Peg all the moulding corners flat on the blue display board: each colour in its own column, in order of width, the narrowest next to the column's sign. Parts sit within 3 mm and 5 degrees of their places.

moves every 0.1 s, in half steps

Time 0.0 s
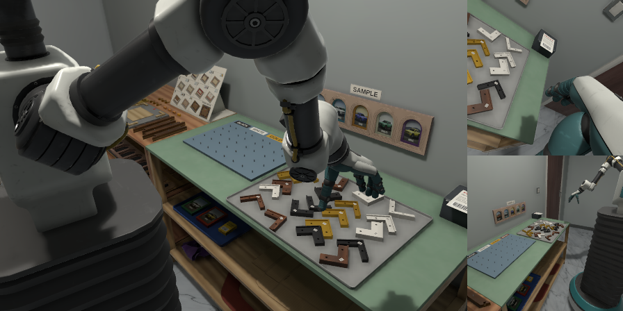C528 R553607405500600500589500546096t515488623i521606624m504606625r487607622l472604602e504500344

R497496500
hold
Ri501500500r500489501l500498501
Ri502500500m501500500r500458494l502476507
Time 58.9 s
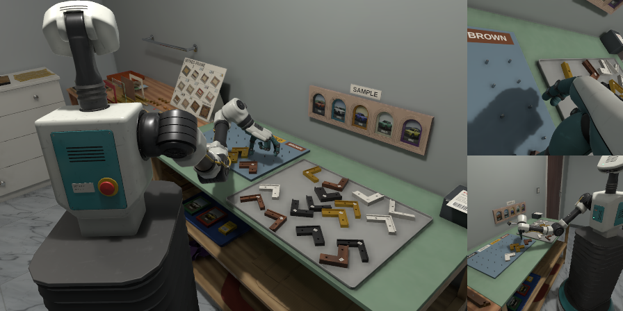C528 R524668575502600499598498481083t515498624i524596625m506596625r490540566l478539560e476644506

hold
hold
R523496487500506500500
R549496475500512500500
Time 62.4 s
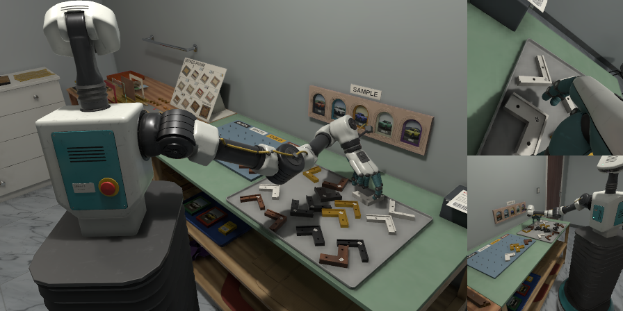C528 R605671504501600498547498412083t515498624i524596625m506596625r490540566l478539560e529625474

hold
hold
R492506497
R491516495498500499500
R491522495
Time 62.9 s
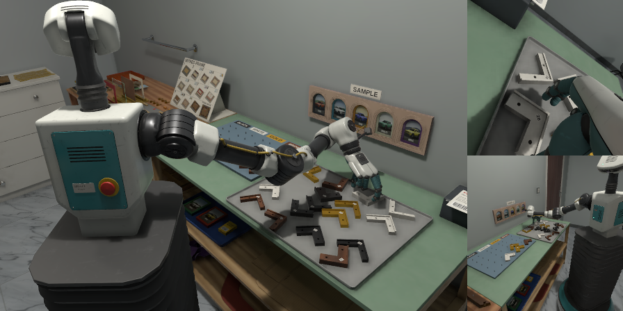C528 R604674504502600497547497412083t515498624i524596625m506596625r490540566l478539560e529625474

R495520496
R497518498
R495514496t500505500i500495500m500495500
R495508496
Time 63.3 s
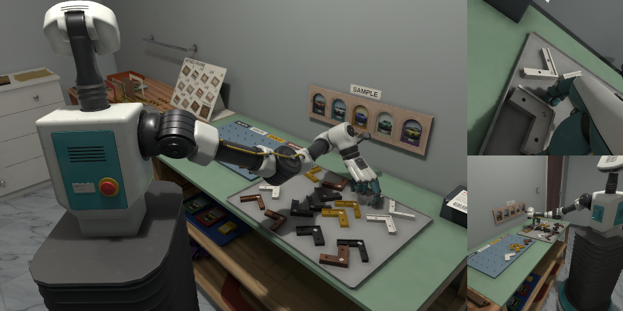C528 R604678504502600497547497412077t515501624i524593626m506593625r490540566l478539560e527627476

R495504496t500505500i500496500m500495500
Rt500505500i500496500m500495500
Rt500499500i500495500m500495500
R497496498t500506500i500498500m500497500
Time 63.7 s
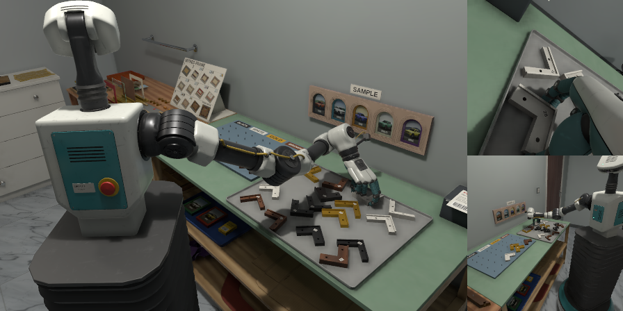C528 R604679504502600497547497412073t515502624i524589625m506589625r490540566l478539560e527627476

Rt501521499i499493500m500492499r500500498l501500498
Rt502535496i499487500m500487498r500500497
Rt502537495i499483500m500484498r500500497l501500497
Rt502538494i499480499m500481497r500500497
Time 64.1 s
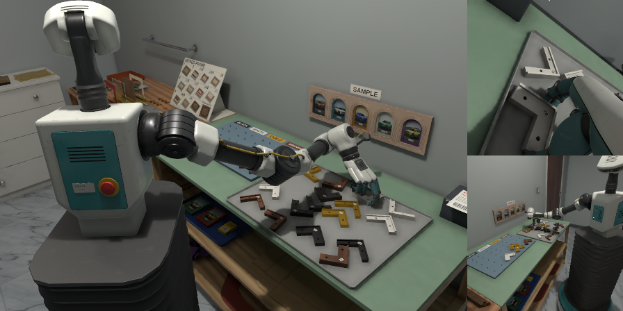C528 R604679504502600497547497412069t515506624i524590625m506590625r490540563l479539557e527627477

Rt502537494r500500497l501500497
Rr500500497
R495490496r500500497l500500498
R495482496r500501497l500500498
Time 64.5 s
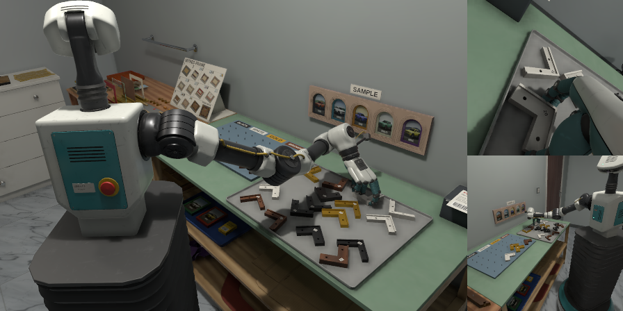C528 R604678504502600497547497412069t515505624i524589625m506589625r491540559l479539554e527627476

R496470495
R497458498l500501498
R492454507500496500500r499501499
R481460525500488500500
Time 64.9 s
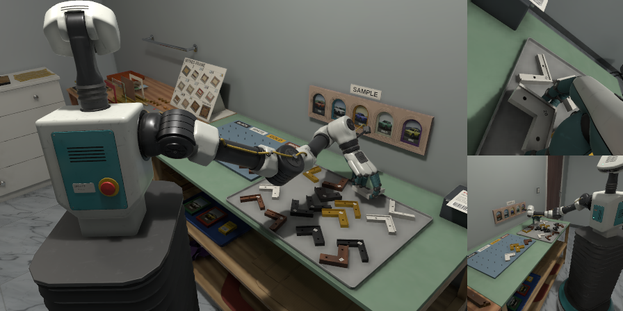C528 R604671505502600497549497413069t515505624i524589625m506589625r490541557l479540552e529626474

R466472547500478500500
R454482566500468500500r500501499l500501499
R447488575500462500500
R446492577500460500500
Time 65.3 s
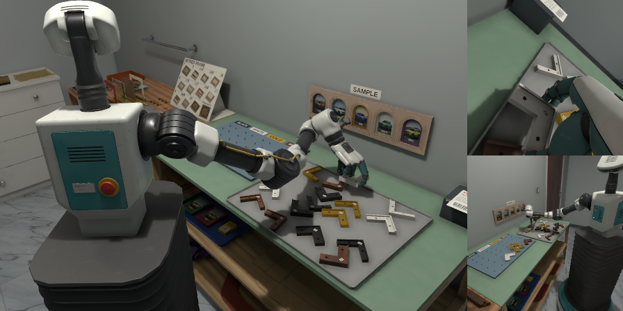C528 R595668519503600497567496426069t515505624i524589625m506589625r490542556l478541551e526629475

R443496577502460501500
R442498572502460501500
R440496572500460500500
R442496566500460500500
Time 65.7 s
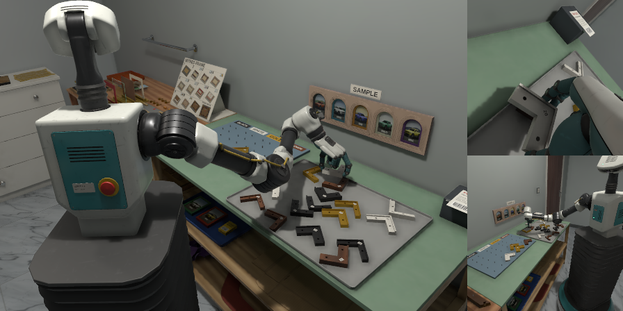C528 R583668534503600498585496447069t515505624i524589625m506589625r490542556l478541551e520635479

R440496568502460501500
R439496567502460501500
R437496565500460500500
R436496564500460500500
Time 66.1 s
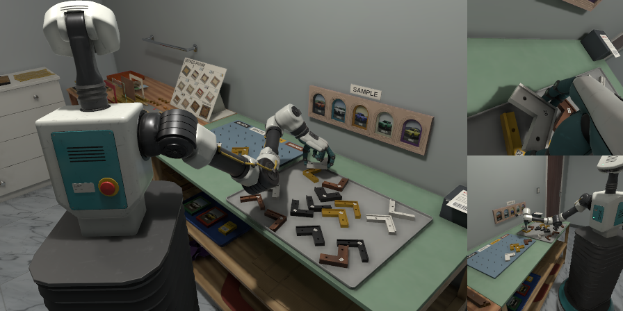C528 R571668548503600498597497474069t515505624i524589625m506589625r490542556l478541551e513640484

R437496563503462500500
R438496561503462500500
R437498560500460500500
R435496558500460500500
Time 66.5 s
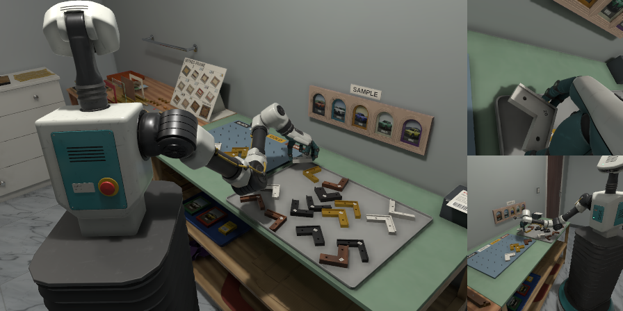C528 R559668561503600499600497501069t515505624i524589625m506589625r490542556l478541551e505644488

R432496559502460501500
R433496557502460501500
R435496556502462501500
R433496557500460500500
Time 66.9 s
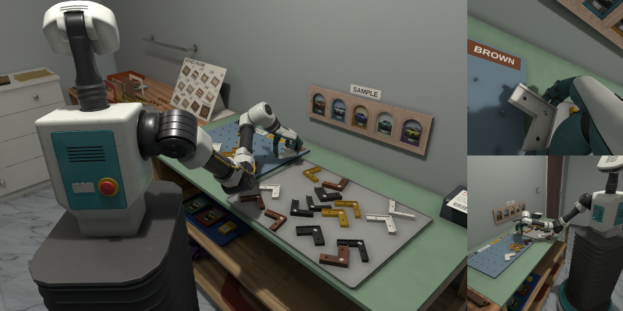C528 R545668574502600500596498529069t515505624i524589625m506589625r490542556l478541551e496646493

R432496556500460500500t504537494m499481497r500501500l500501500
R431496558500460500500
R430496555503460500500
R431498553502460501500
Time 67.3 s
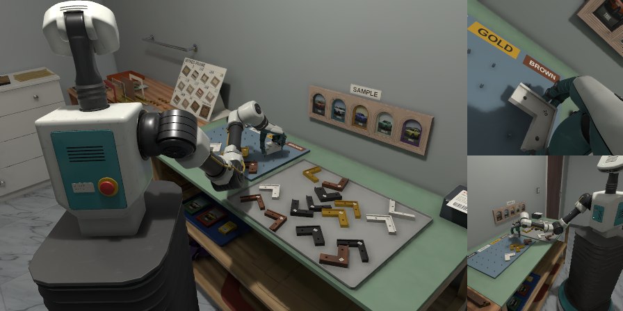C528 R531668586503600501583497555069t517505625i524589625m506589625r490543556l478542551e488647498

R430498552502460501500
R430496552500462500500t501538494
R428496551500462500500
R427494552502460501500
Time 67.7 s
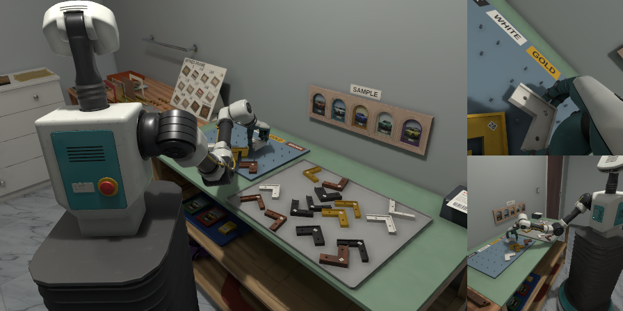C528 R517668597502600501565498576069t516505625i524589625m506589625r490543556l478542551e480645503

R428496551502460501500
R427496550502460501500
R427496550502460501500
R426496547502462501500
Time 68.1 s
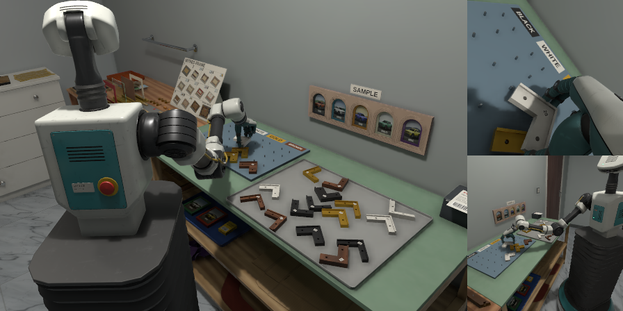C528 R503669608501600502541498591069t516505625i524589625m506589625r490543556l478542551e473642509

R422496549500460500500
R423496547501460498500
R431498540503464500500
R444506530502472501500t501538494i499481499
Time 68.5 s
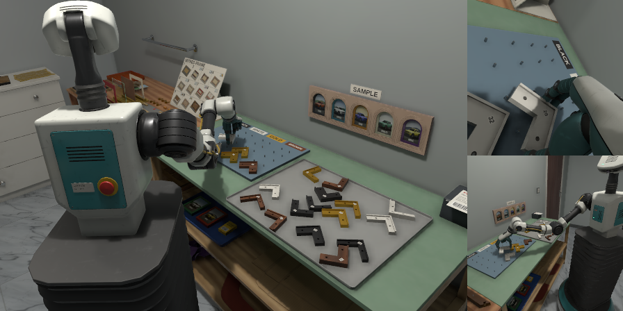C528 R488669617501600502516498599069t516505625i524589625m506589625r490543556l478542551e467636515

R463510519502482501500
R481508508
R493504500
hold
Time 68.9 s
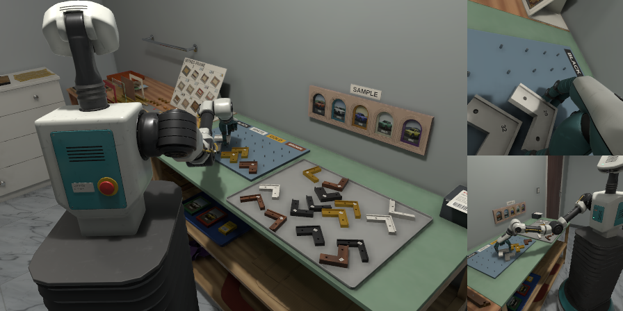C528 R485671619500600503510497599069t515505625i524589625m506589625r490543556l478542551e466634516

hold
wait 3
R501496498
R503496500
hold
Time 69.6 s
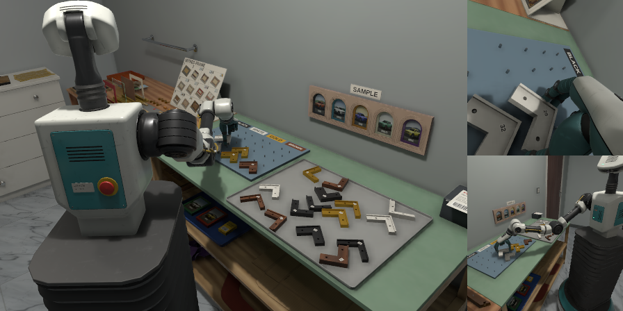C528 R485671619500600503511497599069t515505625i524589625m506589625r490543556l478542551e466634516

R498496499
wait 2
R498502499500498500500
R500508497
R501512498
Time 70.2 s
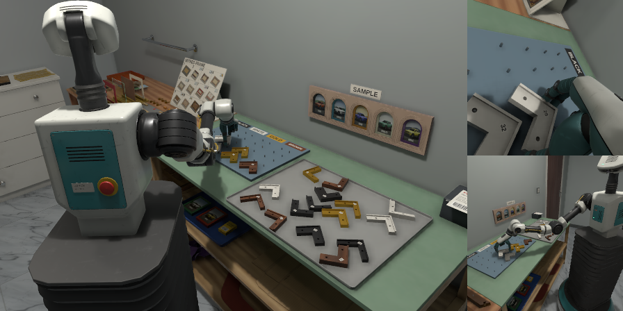C528 R485672619500600503510497599069t515505625i524589625m506589625r490543556l478542551e466633517

R500512497
R498512499
R497512498
R497508498
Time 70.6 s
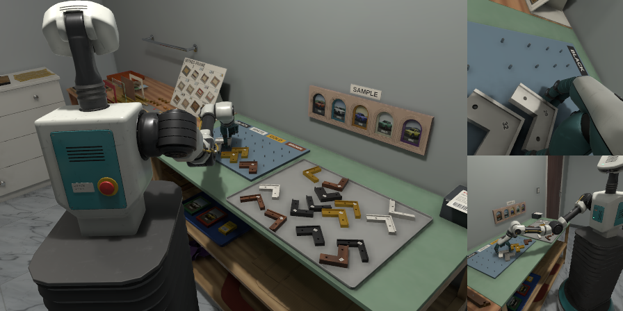C528 R486675619500600503510497599069t515505624i524589625m506589625r490543556l478542551e466634516

hold
hold
hold
R498506496
R498512496
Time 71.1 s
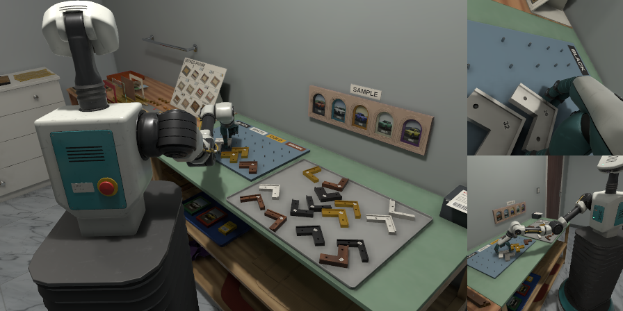C528 R486676619500600503510497599069t515505624i524589625m506589625r490543556l478542551e466634516

R498514496
R498514496
R498512496
hold
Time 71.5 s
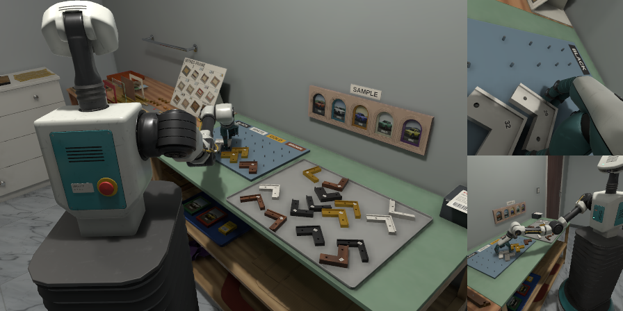C528 R485677619500600503510497599069t515505624i524589625m506589625r490543556l478542551e466633517

hold
R498504496t500519499i499490500m500490499
R498500496t499500500i500500501m500499500
R498498496t500498500i500502500m500502500
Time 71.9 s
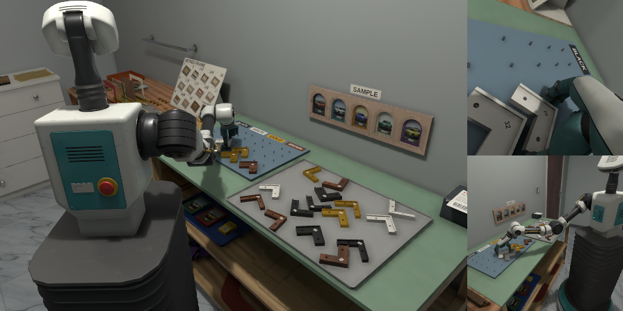C528 R486677620500600503510497599072t514503624i524590626m506590625r490543556l478542551e466633517

Rt500497500i500504500m500504500
R498496496t500492500i500507500m500508500r500499502l500499501
R498492496m500506500r500498504l501498505
R497480498t501494500i500501500m500502500r500499503l500499503
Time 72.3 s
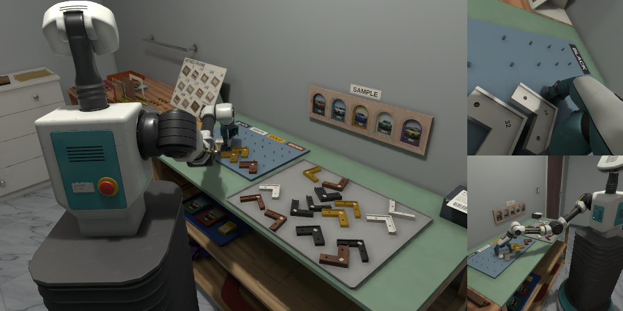C528 R486676619500600502510498599087t514496624i524597626m506597625r490541559l478540554e466634516

R498466499t501500500r500499506l501498503
R498456499t500502500l501498503
R498454499t500503500r500499505
R497466498r500500502
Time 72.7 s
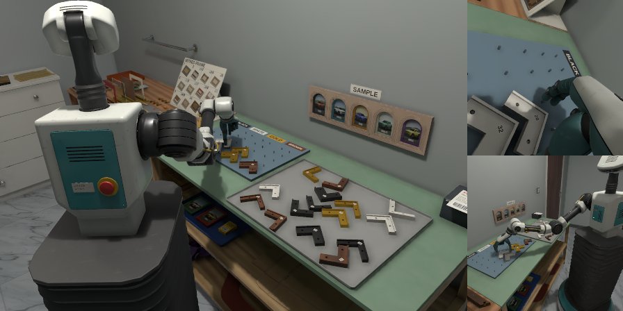C528 R486669619500600503510497599083t515498624i524595626m506597625r490540565l479538557e466633517

Rr500500502l500500501
Rl500500501
hold
Rl500501501
B500500497
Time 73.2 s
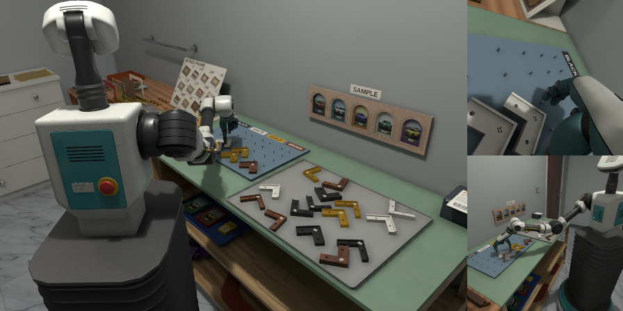C528 R485668619500600503510497599083t515498624i524595626m506597625r490540566l479539559e466633517

B499502489
B498505476
B498507463
B497509451
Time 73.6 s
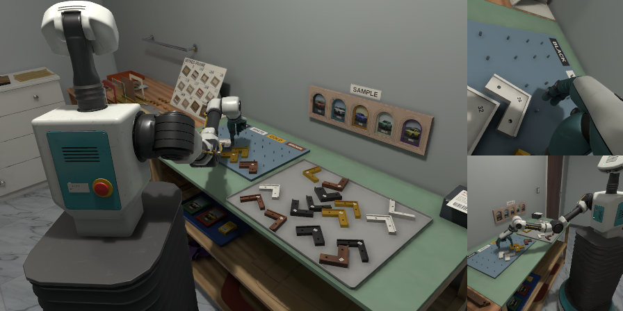C528 R497668613500600503518497598083t515498624i524595626m506597625r490540566l479539559e469633513

B496511441
B496512433
B496513426
B496514420
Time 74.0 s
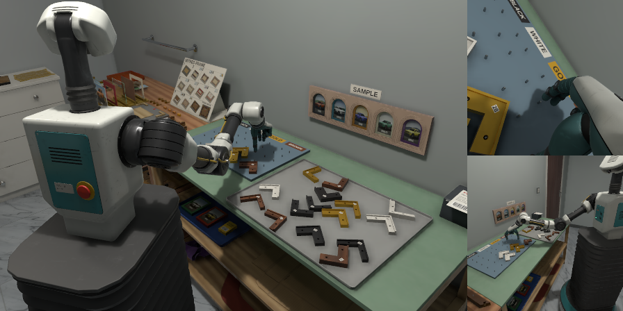C528 R524668592501600503537497593083t515498624i524595626m506597625r490540566l479539559e476633501

B496515419
B496515420
B495514423
B495513426
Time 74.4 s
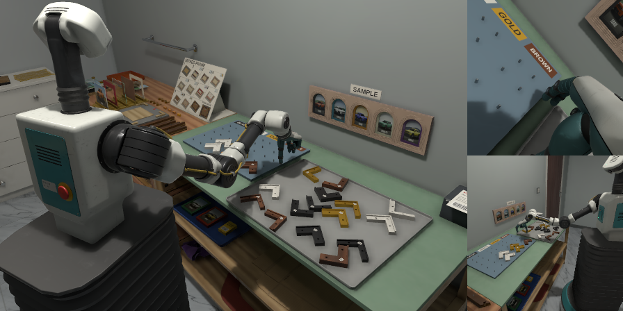C528 R549668562501600502557497582083t515498624i524595626m506597625r490540566l479539559e482633484

B496512433
B497511442
B497509453
R497496500498500499500 B498507464
